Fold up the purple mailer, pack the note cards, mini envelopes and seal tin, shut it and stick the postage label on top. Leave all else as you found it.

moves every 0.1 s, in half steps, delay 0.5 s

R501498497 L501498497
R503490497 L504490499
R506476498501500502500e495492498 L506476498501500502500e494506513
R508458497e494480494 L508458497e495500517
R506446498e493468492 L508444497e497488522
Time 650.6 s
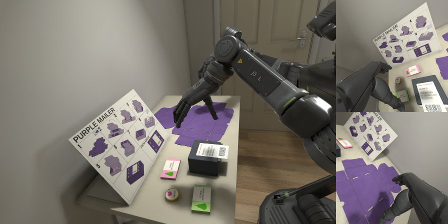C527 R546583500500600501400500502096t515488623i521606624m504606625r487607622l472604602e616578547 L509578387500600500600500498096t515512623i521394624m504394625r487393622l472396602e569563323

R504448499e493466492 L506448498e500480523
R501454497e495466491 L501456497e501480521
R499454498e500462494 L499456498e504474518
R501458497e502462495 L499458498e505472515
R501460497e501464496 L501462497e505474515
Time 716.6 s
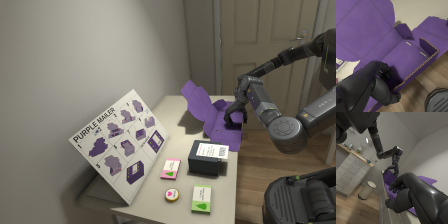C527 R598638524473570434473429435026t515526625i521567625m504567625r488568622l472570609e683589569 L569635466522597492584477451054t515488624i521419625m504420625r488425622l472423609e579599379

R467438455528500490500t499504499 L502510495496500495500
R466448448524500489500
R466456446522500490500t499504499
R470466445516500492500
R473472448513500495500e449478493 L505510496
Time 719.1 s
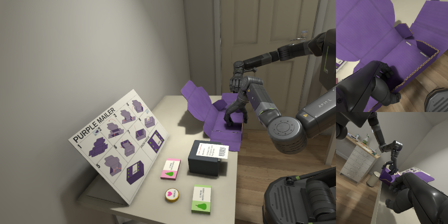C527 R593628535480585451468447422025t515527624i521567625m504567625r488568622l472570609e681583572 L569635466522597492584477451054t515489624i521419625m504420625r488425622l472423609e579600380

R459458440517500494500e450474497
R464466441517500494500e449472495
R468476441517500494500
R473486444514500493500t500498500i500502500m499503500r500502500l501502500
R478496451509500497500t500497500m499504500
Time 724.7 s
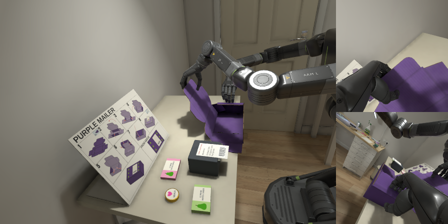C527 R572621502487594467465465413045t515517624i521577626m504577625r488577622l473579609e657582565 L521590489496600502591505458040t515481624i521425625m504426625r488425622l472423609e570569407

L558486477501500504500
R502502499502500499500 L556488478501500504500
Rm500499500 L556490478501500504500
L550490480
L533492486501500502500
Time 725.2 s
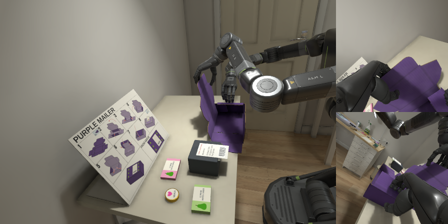C527 R572621502487594468464465413045t515517624i521577625m504577625r488577622l473579609e657582565 L537583483490599504590511458040t515481624i521426625m504426625r488425622l472423609e569571398

hold
Rm499499501
Ri500500501
hold
hold
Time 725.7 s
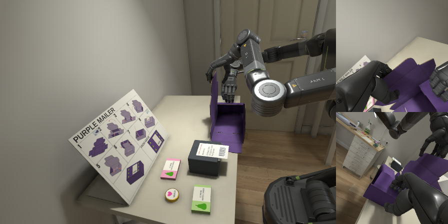C527 R572621502487594468464465413045t515517624i521577625m504577625r488577622l473579609e657582565 L549581478487599506590514459040t515481624i521426625m504426625r488425622l472423609e569572395

Rm500499500
Ri500500499 L502496499
hold
hold
Rm500498500
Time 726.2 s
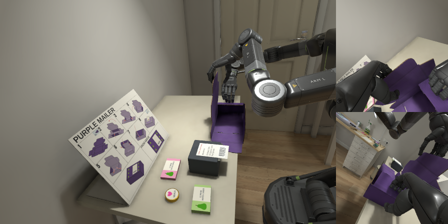C527 R572621502487594468464465413045t515517624i521577626m504577626r488577622l473579609e657582565 L549581478487599506590514459040t515481624i521426625m504426625r488425622l472423609e569572395

hold
R497504492t500497500i500502500m500501500r500503500l500503500e491494499
R492506484504498499500m500502500 Le498494494
R487508477506496498500t500495500i500504500m500506500r500505500l500504500
R486508473506494498500m499508501r500503500l500503500
R486514473509496497500t500498500
R489522481515496495500m499505502
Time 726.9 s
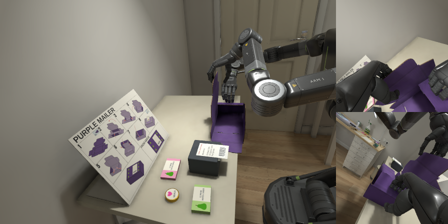C527 R572622501487594468464465413045t515517624i521577625m504576625r488578622l473580609e656581565 L549580478487599506590514459040t515481624i521426625m504426625r488425622l472423609e569572395

R493528488519498493500t500504500i500498500m500501501r500498500l500497500
R498530494518500491500t501509499i500496500m500498500l500497500
R497526499516500492500m501496500r500494500l500494500 L501498497
R499522503515500495500
R501518504515500495500t500502500r500499500
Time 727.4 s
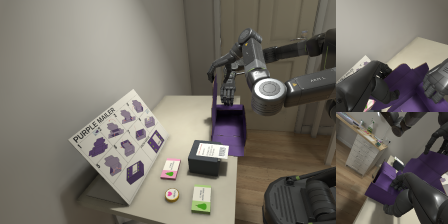C527 R569624496490596473467472410054t515512624i521581625m504582624r488582622l473585609e649580562 L550580478487599506590514459040t515481624i521426625m504426625r488425622l472423609e569571395

R502514506513500495500t500503500i500496500m500496500r500499500l500497500
R501508504511500496500i500496500r500499500l500497500
R501508504509500497500t500503500i500496500r500499500l500497500
R501506504509500497500t500503500i500496500m500497500r500499500l500497500
R501506504509500497500m500497500r500499500
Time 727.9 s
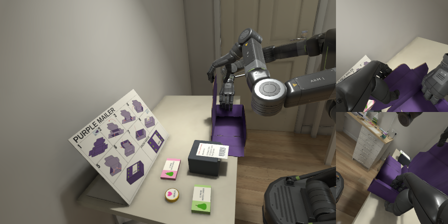C527 R568630496495599486466485407043t516521623i521578625m504580625r488578622l473578609e645579560 L549580478487599506590514459040t515481624i521426625m504426625r488425622l472423609e569571395

R502506506508500497500t499503500i500496500m500497500l500498500
R502506506508500497500m500497500r500499500l500497500
R503504508508500497500t500503500i500497500m500497500r500499500
R501502508506500498500i500497500m500497500l500497500
R501500508504500499500t500503500i500496500m500497500r500499500
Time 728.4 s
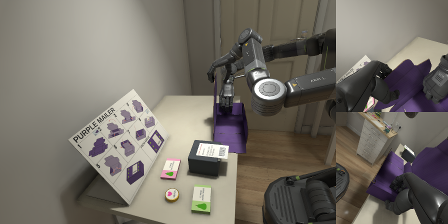C527 R568632497498600495466494406036t516525624i521574625m504576625r488577622l472574609e642577559 L549580478487599506590514459040t515481624i521426625m504426625r488425622l472423609e569571395

Rm500497500l500498500
Rt500504500i500496500m500497500r500499500l500498500
Rt500506499i500495500m500497500r500499500l500497500
R502496499t500507498i500495499m500496499r500498500
R502492499t501509498i499494499m500495499l500497500
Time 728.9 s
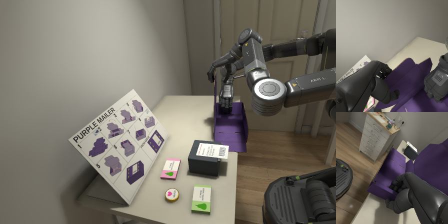C527 R568633500501600499466500406029t516528624i521571625m504573625r488576622l472570609e641576559 L549580478487599506590514459040t515481624i521426625m504426625r488425622l472423609e569571395

Rt501510497i499493498m500495499r500498500
R501492497r500498499
Rt501510497i500494498m500496499l500498500
R501496497t500510497i500494498r500498500
Rt500511497i500493499m500496499
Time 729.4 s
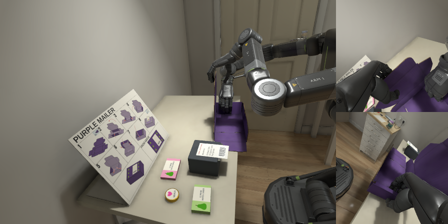C527 R568633500501600500466500406024t515530624i521568625m504570625r488574622l472567609e642576559 L549580478487599506590514459040t515481624i521426625m504426625r488425622l472423609e569571395

Rt501512496l501498500
Rt501513496i500492498m500496499r500498500
Rt501515495i500491497m500495498r500498499
Rt501516495r500497499l500498499
Rt501517494i500491497m500495498
Rt501518494i499490498m500495499
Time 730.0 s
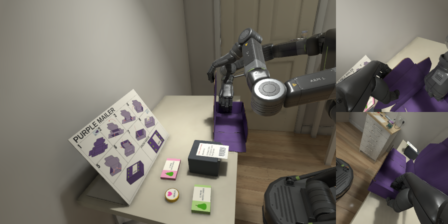C527 R568632500501600500466500406018t516533623i521565625m504567625r488571622l472565609e642575559 L549580478487599506590514459040t515481624i521426625m504426625r488425622l472423609e569571395

Rt501519493i499489497m500494499
R501496497t501520493i499488497r500499500
R501492497t502521492i500487496m500493498
R501490497t502522491i500486495m500492497r500499500
Rt502523490i500486495m500492497r500498500
